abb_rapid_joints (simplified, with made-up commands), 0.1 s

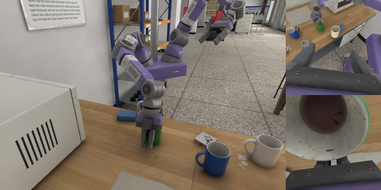R joints 33 75 44 53 93 -59 -118, 652 -357 45, 26 -23 -94, 66 75 0, 18. L joints 0 11 -4 107 36 64 68, 421 87 385, 7 -77 -63, -100 -2 -8, 94. Torso joints 328. Camera 1128 -570 522, -83 34 -44, 38 92 0
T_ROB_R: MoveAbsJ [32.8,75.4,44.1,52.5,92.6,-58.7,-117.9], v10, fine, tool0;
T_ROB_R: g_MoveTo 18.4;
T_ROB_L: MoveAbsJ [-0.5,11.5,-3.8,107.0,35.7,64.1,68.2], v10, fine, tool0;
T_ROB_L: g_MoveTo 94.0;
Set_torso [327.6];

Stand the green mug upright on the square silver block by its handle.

T_ROB_R: MoveAbsJ [32.6,75.5,44.0,52.4,92.6,-58.9,-117.4], v10, fine, tool0;
T_ROB_R: g_MoveTo 0.0;
